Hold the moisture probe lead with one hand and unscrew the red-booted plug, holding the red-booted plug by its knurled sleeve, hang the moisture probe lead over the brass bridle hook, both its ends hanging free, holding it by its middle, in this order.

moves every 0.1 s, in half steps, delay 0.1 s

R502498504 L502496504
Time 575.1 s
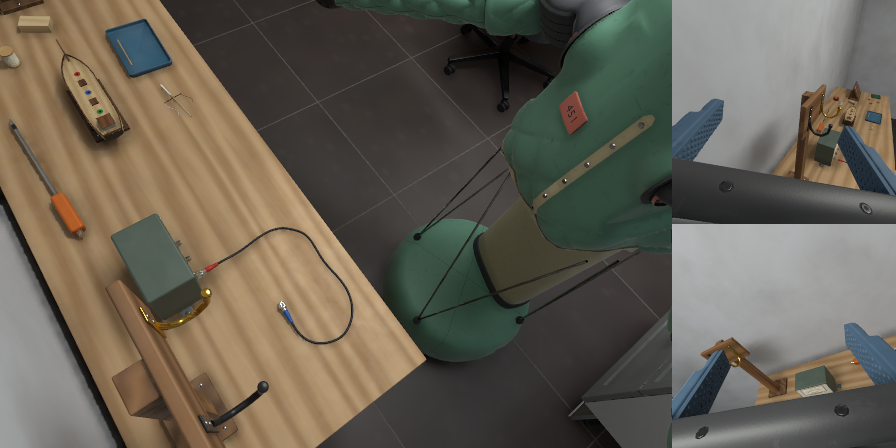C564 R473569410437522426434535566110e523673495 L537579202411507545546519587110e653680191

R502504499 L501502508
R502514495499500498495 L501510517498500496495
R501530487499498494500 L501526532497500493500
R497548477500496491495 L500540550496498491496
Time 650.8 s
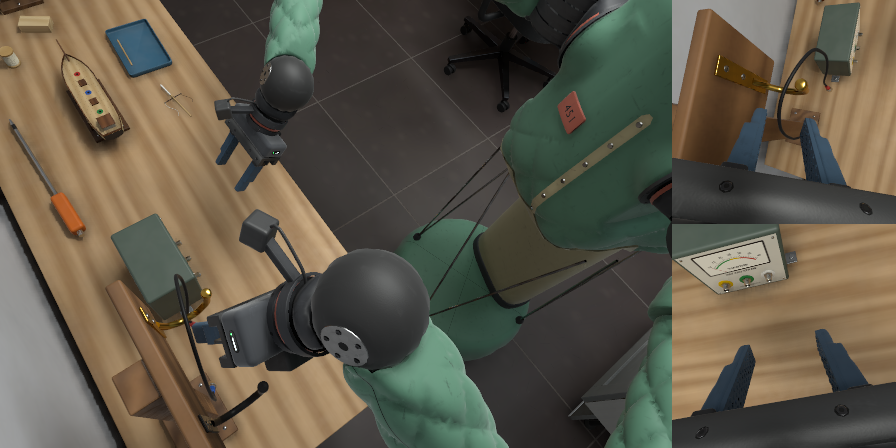C564 R472684361453582466441500581059e518621503 L484620276438578510571550549036e594646199

L593480523
L594486524500500500509
L585490524
L577492521502500499503
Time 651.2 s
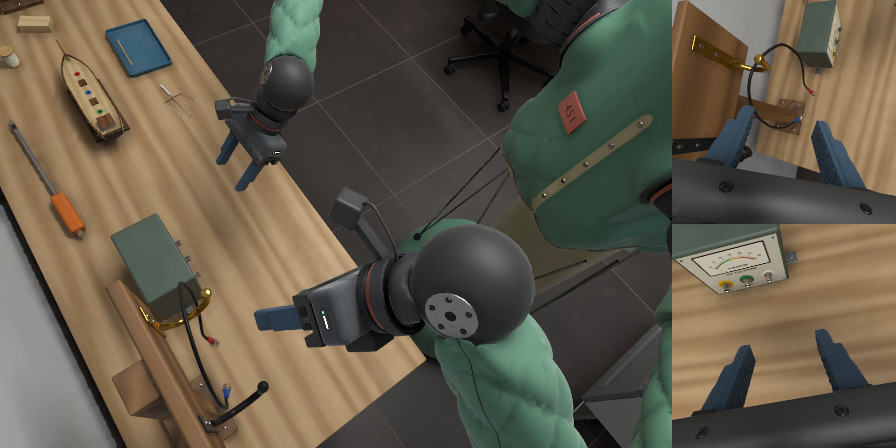C564 R472684361453582466441500581059e518621503 L503616280438578509571551549057e602644194

L557494516
L540494511
L521496508499500498500
L509496505
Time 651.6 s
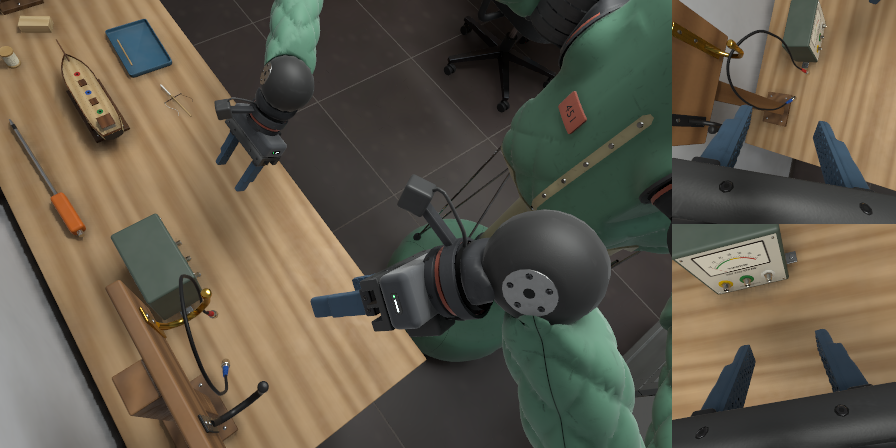C564 R472684361453582466441500581059e518621503 L516615283438577510571550550060e607643192

hold
hold
hold
hold
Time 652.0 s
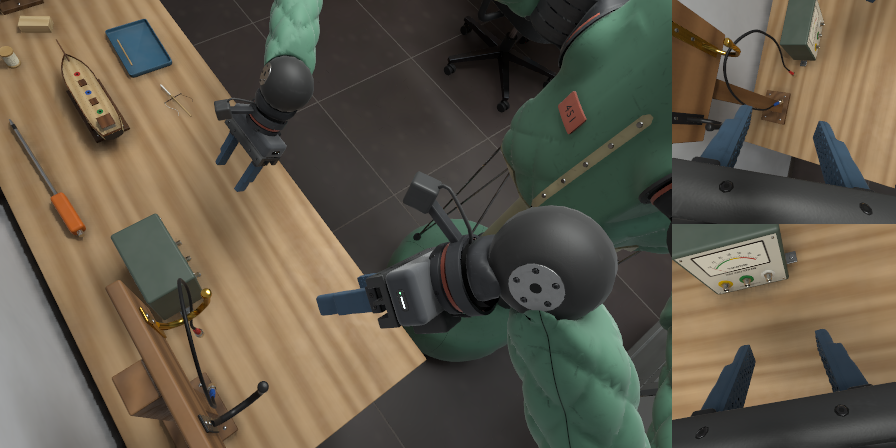C564 R472684361453582466441500581059e517621503 L517615284438578510571550550060e607642192

hold
L503498501
hold
hold
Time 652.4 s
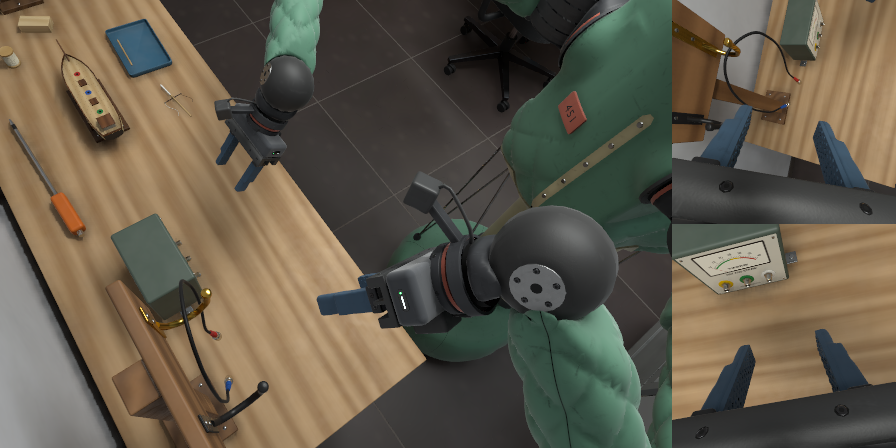C564 R472684361453582466441500581059e517621503 L517615284438578510571550550060e607642192

hold
hold
hold
hold
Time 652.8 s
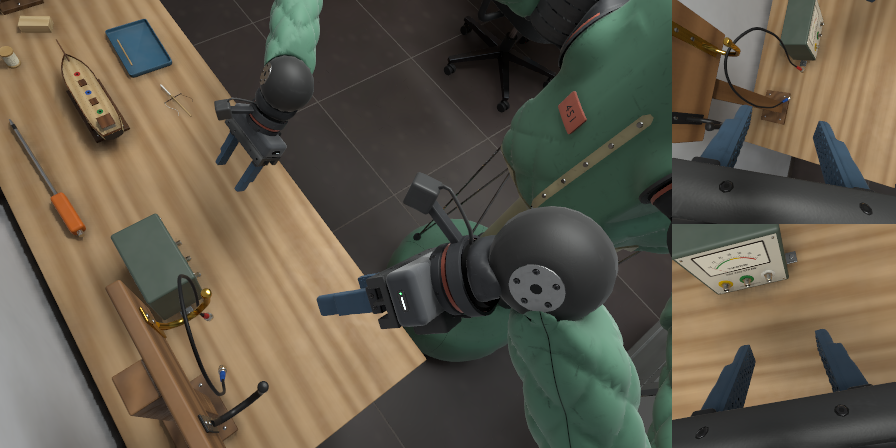C564 R472684361453582466441500581059e517621503 L517615284438578510571550550060e607642192

hold
hold
hold
hold
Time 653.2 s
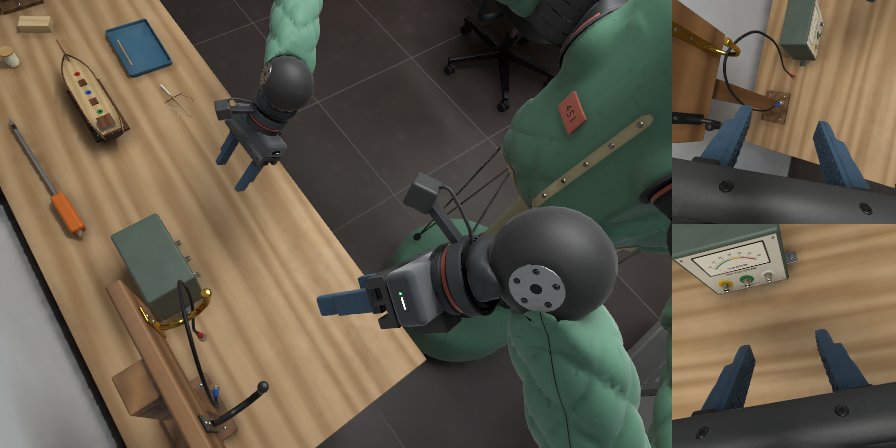C564 R472684361453582466441500581059e517621503 L517615284438578510571550550060e607642192

hold
hold
hold
hold
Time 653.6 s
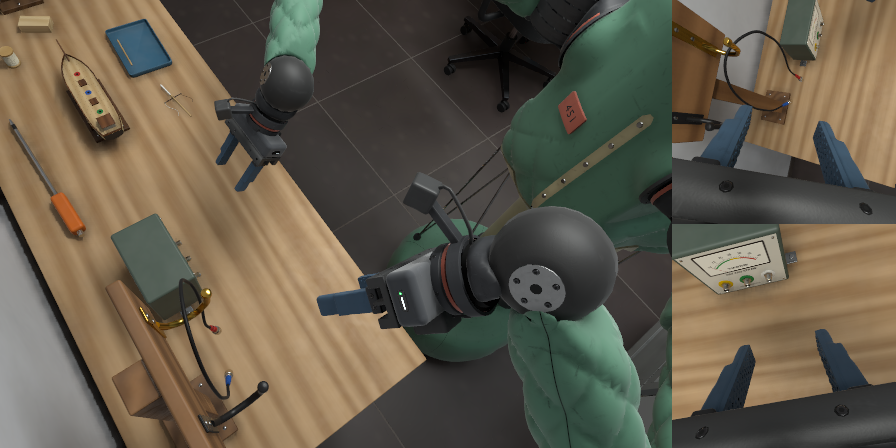C564 R472684361453582466441500581059e517621503 L517615284438578510571550550060e607642192

hold
hold
hold
hold
